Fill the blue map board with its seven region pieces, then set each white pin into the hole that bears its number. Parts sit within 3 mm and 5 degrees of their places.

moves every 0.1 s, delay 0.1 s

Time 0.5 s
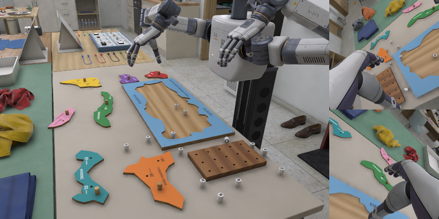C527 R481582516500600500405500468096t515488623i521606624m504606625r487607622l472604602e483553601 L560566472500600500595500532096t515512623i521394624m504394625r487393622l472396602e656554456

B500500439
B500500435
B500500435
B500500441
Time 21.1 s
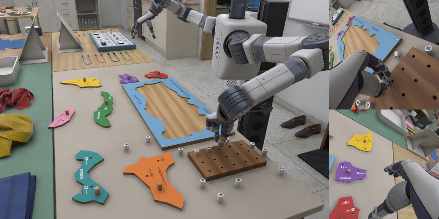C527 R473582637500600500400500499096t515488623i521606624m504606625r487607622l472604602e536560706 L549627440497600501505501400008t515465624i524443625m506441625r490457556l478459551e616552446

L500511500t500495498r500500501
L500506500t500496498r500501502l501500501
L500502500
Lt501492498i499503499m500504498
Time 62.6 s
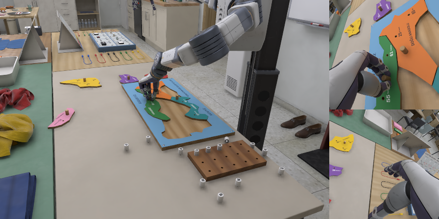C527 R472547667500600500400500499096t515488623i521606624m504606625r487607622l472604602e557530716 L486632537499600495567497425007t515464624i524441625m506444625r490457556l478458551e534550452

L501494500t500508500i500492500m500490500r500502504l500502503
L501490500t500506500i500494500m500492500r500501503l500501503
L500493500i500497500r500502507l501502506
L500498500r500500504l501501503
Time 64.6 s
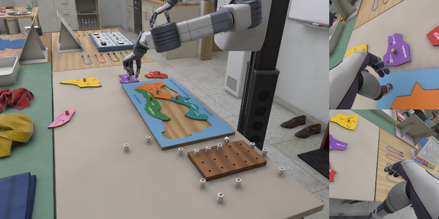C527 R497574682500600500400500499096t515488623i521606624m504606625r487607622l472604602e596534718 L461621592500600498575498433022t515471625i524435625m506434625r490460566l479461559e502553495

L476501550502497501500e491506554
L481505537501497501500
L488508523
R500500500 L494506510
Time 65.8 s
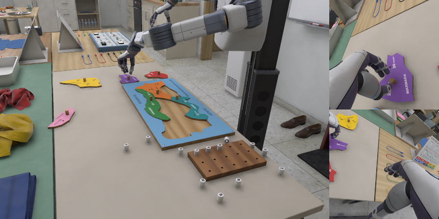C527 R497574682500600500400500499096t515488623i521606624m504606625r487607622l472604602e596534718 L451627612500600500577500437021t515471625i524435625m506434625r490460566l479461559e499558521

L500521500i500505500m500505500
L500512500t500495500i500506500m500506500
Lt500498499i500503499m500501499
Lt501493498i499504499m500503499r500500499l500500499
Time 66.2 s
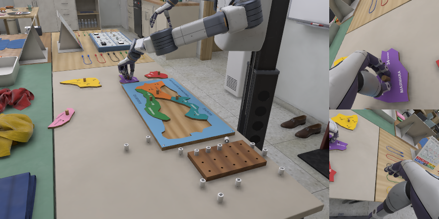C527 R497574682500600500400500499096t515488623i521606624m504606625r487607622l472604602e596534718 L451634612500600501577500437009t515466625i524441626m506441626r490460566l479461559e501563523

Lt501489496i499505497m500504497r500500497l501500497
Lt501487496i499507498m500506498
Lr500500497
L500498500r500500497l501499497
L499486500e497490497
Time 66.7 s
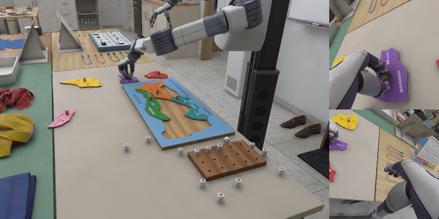C527 R497574682500600500400500499096t515488623i521606624m504606625r487607622l472604602e596534718 L451634612500600501577500437006t515463624i524443625m506442625r490460563l479461557e501563523

L500473499i498506498r500500497e494482494
L504464492m499506497r500500497l500500498
L509465481
L515477464500501500500
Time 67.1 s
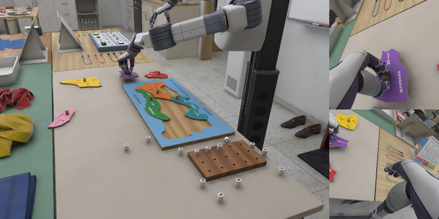C527 R497575682500600500400500499096t515488623i521606624m504606625r487607622l472604602e596535718 L452625611500600501577500437006t515463624i524443625m506442625r490460560l479460554e499557519

L522491450500502500500r500499498l500499498e508491444
L526499443500503499500e514493439
L526501443e518494442
L527501443499502499500m500505498r499499499l500499499
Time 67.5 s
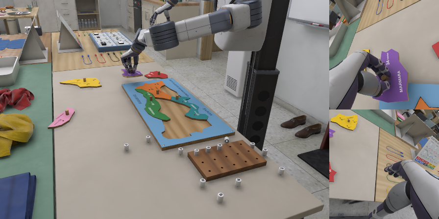C527 R497574682500600500400500499096t515488623i521606624m504606625r487607622l472604602e596534718 L460618592500600501576501435005t515463624i524443625m505442625r491460557l479459552e502553498

L527501443499503499500
L526501443500503499500
L526501443500502499500r500498499e536491449
L526500443500502499500e540488452
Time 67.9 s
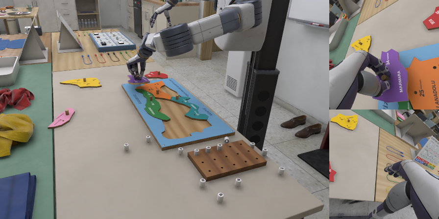C527 R497574682500600500400500499096t515488623i521606624m504606625r487607622l472604602e596534718 L471619567500600500574500432005t515463624i524443625m505442625r490459557l478459551e513551473

L526500443500502499500e544487455
L526500443500502500500e548487459
L526501444500503500500e551486463
L526500443500503499500
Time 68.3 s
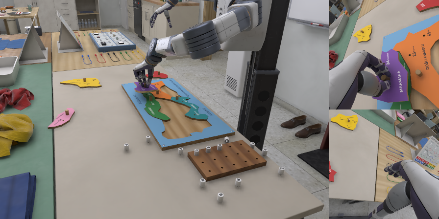C527 R497574682500600500400500499096t515488623i521606624m504606625r487607622l472604602e596534718 L481619543500600501572500430005t515463624i524443625m505442625r490457556l478458551e532546453

L525500444500502499500
L526500444500502499500
L526500445500502499500
L525500444500502500500
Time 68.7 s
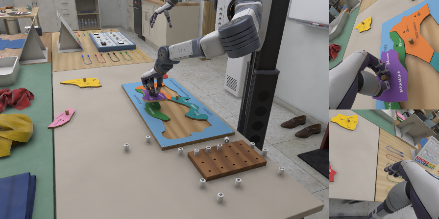C527 R497574682500600500400500499096t515488623i521606624m504606625r487607622l472604602e596535718 L492619518501600501569500428005t515463624i524443625m505442625r490457556l478458551e556540440

L525500443500503500500
L525500444
L526500444499502499500
L525500445499503499500e543496505
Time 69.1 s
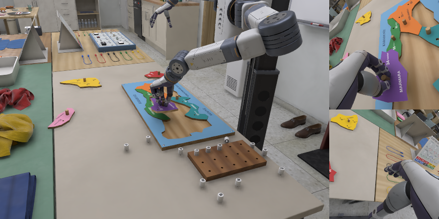C527 R497574682500600500400500499096t515488623i521606624m504606625r487607622l472604602e596534718 L503619493501600501567500426005t515463624i524443625m505442625r490457556l478458551e582537436

L523502448500503500500e537499506
L517509462500502500500e521501505
L511516477
L504521490
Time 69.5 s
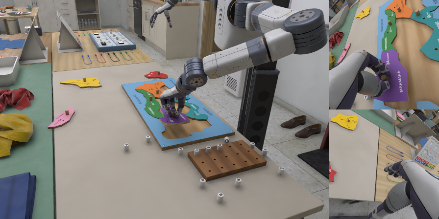C527 R497574682500600500400500499096t515488623i521606624m504606625r487607622l472604602e596535718 L512620472501600501565500424005t515463624i524443625m505442625r490457556l478458551e597536438

L501521497
L500513500
hold
hold
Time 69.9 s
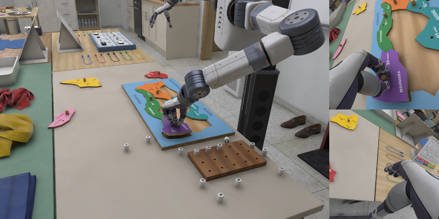C527 R497574682500600500400500499096t515488623i521606624m504606625r487607622l472604602e596534718 L513628469501600500565500424005t515463624i524443625m505442625r490457556l478458551e594536437

hold
L500502500503501499500
L499504500505502499500
L499505499504502499500
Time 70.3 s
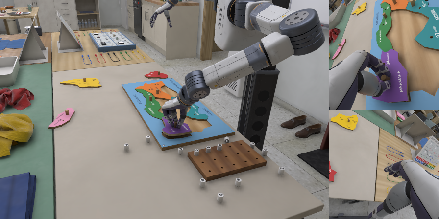C527 R497574682500600500400500499096t515488623i521606624m504606625r487607622l472604602e596534718 L513628470502600502564500423005t515463624i524443625m505442625r490457556l478458551e593537437

L500506499502501500500
L500507500t500489496i499507497
L499505500
L500503500500501500500
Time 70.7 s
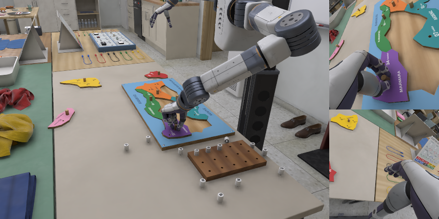C527 R497574682500600500400500499096t515488623i521606624m504606625r487607622l472604602e596534718 L513631469502600506563503422005t515463624i524443625m505442625r490457556l478458551e591537437

hold
L500500500
hold
Lt500492498i499504499m500504499
Lt500497499i500501499m500501499
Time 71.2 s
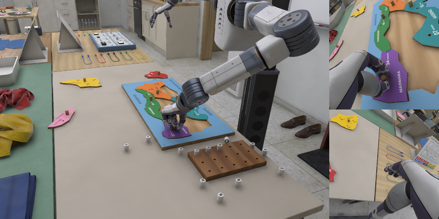C527 R497574682500600500400500499096t515488623i521606624m504606625r487607622l472604602e596534718 L513632469502600506562503422005t514463624i524444625m505442625r490457556l478458551e590537437

L500499500t500501500i500499500m500499500
L500498500t500503500i500497500m500497500
L500497500t500505500i500495500m500495500
L500494500t501508500i500492500m500493500r500502504l500500503
L500491500m501495500r500501504l500501503
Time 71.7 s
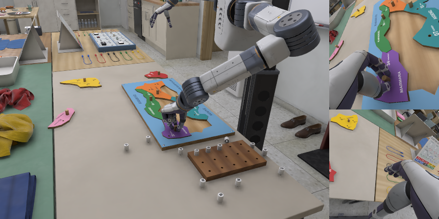C527 R497574682500600500400500499096t515488623i521606624m504606625r487607622l472604602e596534718 L513631469502600506562503422013t514467624i524440625m505438625r490457556l478458551e590537437

L500493500r500502507l501502506
Ll500501503
L500500500r500500504
Li499500500r500500502l500500502
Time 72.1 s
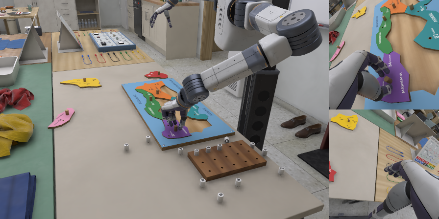C527 R497574682500600500400500499096t515488623i521606624m504606625r487607622l472604602e596534718 L513629469502600506562503422023t515472624i524434625m506434625r490460563l478460556e592537437

R499498499 L500499500r500500502
R496490492 L500491500
R493479483 L500482500r500500502l500500502
R489467474 L500480500
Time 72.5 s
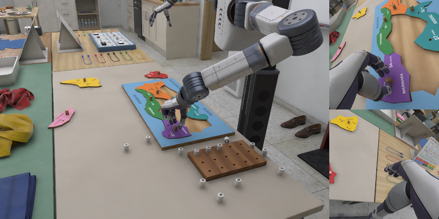C527 R496571680500600500400500499096t515488623i521606624m504606625r487607622l472604602e595534718 L513626470502600506562503422023t515472624i523434625m506434625r490459565l478460558e593537437

R486459469 L500482500
R487465473 L500490499l501501501
R490475481
R495487490 L500499500
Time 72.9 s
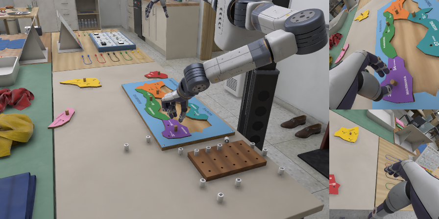C527 R491556668500600500400500499096t515488623i521606624m504606625r487607622l472604602e578533719 L513620469502600506562503422023t515472624i523434625m506434625r490459566l479461560e597536438

L500499501
hold
hold
hold
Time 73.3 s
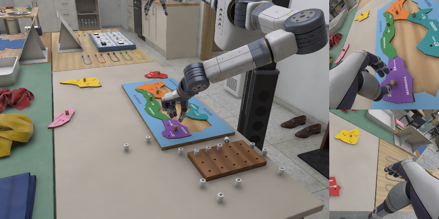C527 R490554667500600500400500499096t515488623i521606624m504606625r487607622l472604602e574533719 L513620469502600506562503422023t515472624i523434625m506434625r490459566l479461560e597536438

hold
hold
R500501500
hold
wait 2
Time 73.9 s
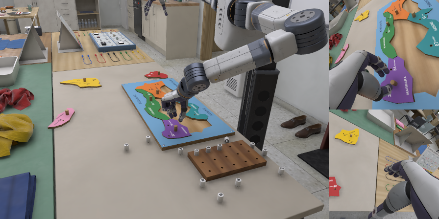C527 R490555667500600500400500499096t515488623i521606624m504606625r487607622l472604602e574533719 L513620469502600506562503422023t515472624i523434625m506434625r490459566l479461560e597536438

B501498496
B503492484
R499500501 B506483467
B510474451
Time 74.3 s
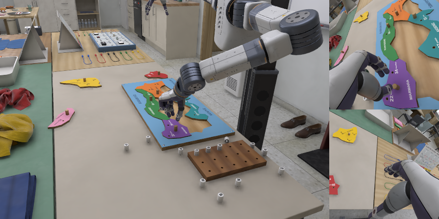C527 R492554671500600500400500502096t515488623i521606624m504606625r487607622l472604602e576533721 L509620473502600506560504420023t515472624i523434625m506434625r490459566l479461560e594536439

B513468440
B516466435
B517468436
B517472441
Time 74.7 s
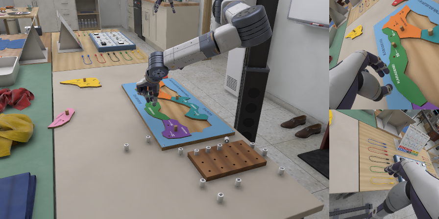C527 R505555704500600500402500520096t515488623i521606624m504606625r487607622l472604602e595533735 L486620507504600505544503410023t515472624i523434625m506434625r490459566l479461560e565536455

B515478451
B511485466
B505493484
hold
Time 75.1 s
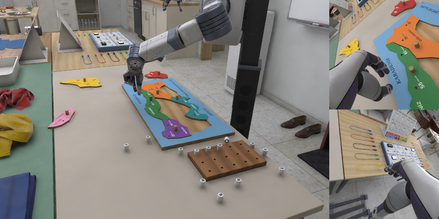C527 R516555725500600499406500533096t515488623i521606624m504606625r487607622l472604602e612533745 L471620531504600504532502405023t515472624i523434625m506434625r490459566l479461560e540536472

hold
hold
hold
hold
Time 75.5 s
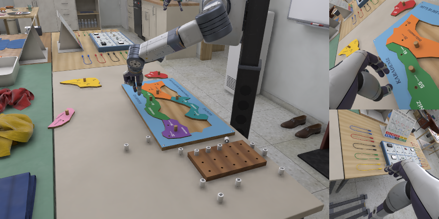C527 R516554723500600500405500533096t515488623i521606624m504606625r487607622l472604602e613533745 L472620530504600505532503405023t515472624i523434625m506434625r490459566l479461560e540536472

hold
hold
hold
hold
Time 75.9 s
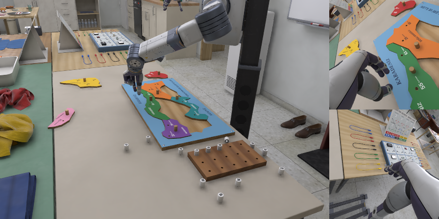C527 R516554724500600500405500533096t515488623i521606624m504606625r487607622l472604602e613533745 L472620530504600505532503405023t515472624i523434625m506434625r490459566l479461560e540536472

L486500496500492500500t500499500m500501500
L472500490499482500500t500497500r500500499l500500499
L462501485499476500500t500501500i500498500m500499500l500499500
L456502483499472500500t500496499i500501500m500502499l500500499
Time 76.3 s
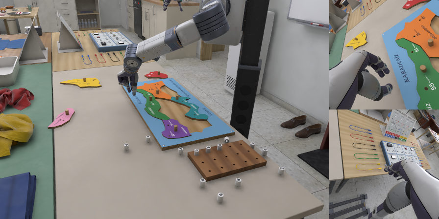C527 R516554724500600500406500533096t515488623i521606624m504606625r487607622l472604602e613533745 L464620528504600505548502412022t515471624i523434625m506435625r490459566l479461559e538536473

L453501483498470500500t500501500i500498500m500499500l500500501
L453501483498470500500t500496500i500501500m500502500l500500499
L453501483498470500500t501492498i500503499m500504499r500500497l500500498
L452501483498469501500t501488497i499506499m500506498l501500497
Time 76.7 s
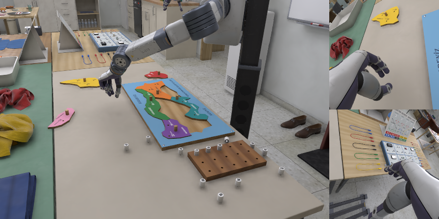C527 R516554724500600500406500533096t515488623i521606624m504606625r487607622l472604602e613533745 L444620521503600504580500441020t515469624i523434625m506435625r490459566l479461559e530536475

L452501482498469501500t500504501i500500501m500499501r500500501l500500501
L452501482498470501500t499508502r500500502
L453501482498470500500l500500502
L452501482498469500500m500498500r500500501
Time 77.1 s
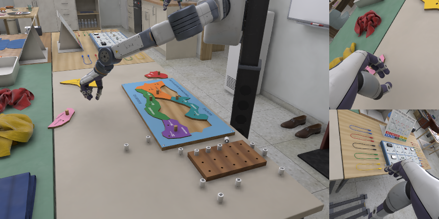C527 R516554724500600500406500533096t515488623i521606624m504606625r487607622l472604602e613533745 L423621514501600503598500481019t515469624i523435626m506436625r490460565l479461559e518538479

L452501482498469500500e460504523
L454501483498471501500
L462504486497476501500
L475509491498483500500
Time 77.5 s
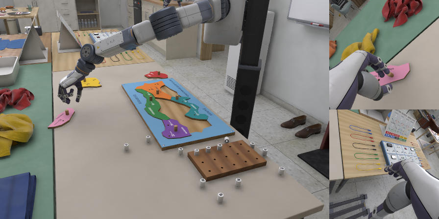C527 R516554724500600500406500533096t515488623i521606624m504606625r487607622l472604602e613533745 L403622507500600502597500524022t515471624i523435626m506435625r490460566l479461559e502540489

L487507495498491500500
hold
L500500499
hold
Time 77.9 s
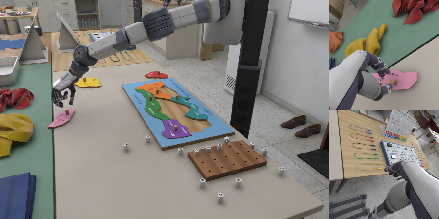C527 R516554724500600500406500533096t515488623i521606624m504606625r487607622l472604602e613533745 L398624505500600500594500535022t515471624i523435626m506435625r490460566l479461559e495542495

L500502500
L500512500
L500522499t500495500i500506500m500505500
L500525499
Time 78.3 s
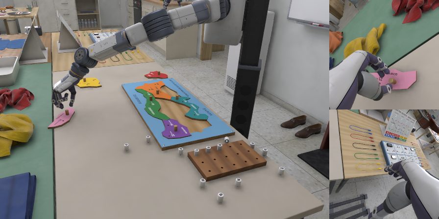C527 R516554724500600500406500533096t515488623i521606624m504606625r487607622l472604602e613533745 L398627505500600500594500535022t515471624i523435626m506435625r490460566l479461559e495543495

L499521499t500495500i500506499
L500512500t500496500i500506499m500505500
Lt500496500i500504500m500505500
Lt500496500i500501500
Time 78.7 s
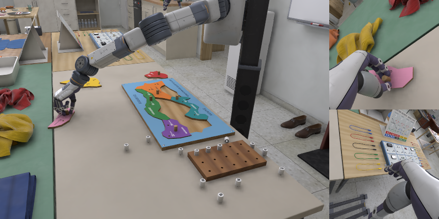C527 R516554724500600500406500533096t515488623i521606624m504606625r487607622l472604602e613533745 L398634505500600500594500535010t515466624i524442625m506441625r490460566l479461559e493547498

Lt501496499i499501499m500500499
Lt501492497i499504498m500502498r500500497l500500498
Lt501490496i499505498m500503498l501500497
Lt501493497
Lt501493498i499506499m499504499r500500497l501499497
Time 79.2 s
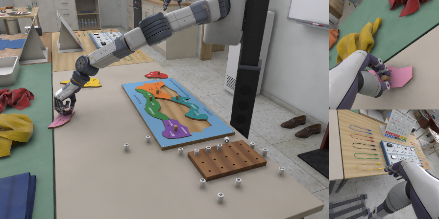C527 R516554724500600500406500533096t515488623i521606624m504606625r487607622l472604602e613533745 L398634505500600500594500535007t515464624i524442625m507442625r490460564l479461558e493547498

L499492500
L499479500t501492498r500500497l500500498
L504468501501502500500i499505498r500500497l500500498
L511463505501507500500
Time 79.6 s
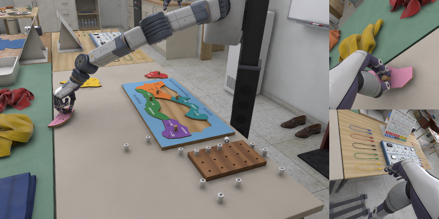C527 R516554724500600500406500533096t515488623i521606624m504606625r487607622l472604602e613533745 L398630505500600499594500535006t515464624i524443626m506443625r490460561l479460555e494545497

L520470510500513500500r500499497l500499498
L529485516500519500500t501491497l500499498
L535497518500523500500t501489497i499506498m500504498
L536501519501524500500t501488496i499507497r499499499l500499499
